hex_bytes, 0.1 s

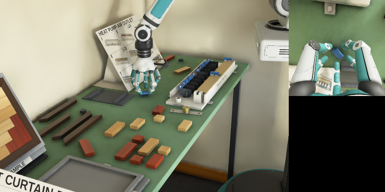R -13 655 1602, 1 100 0, -96 1 -27, 52, tips 0 -34 147, 33 -11 147, 20 28 147, -20 28 147, -33 -11 147. Base. Camera 688, -1 40 92, 100 3 0

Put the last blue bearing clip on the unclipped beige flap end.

8017FD831800800800CD180082E8007D68128017E77D880181A7DD80182A812801800800800
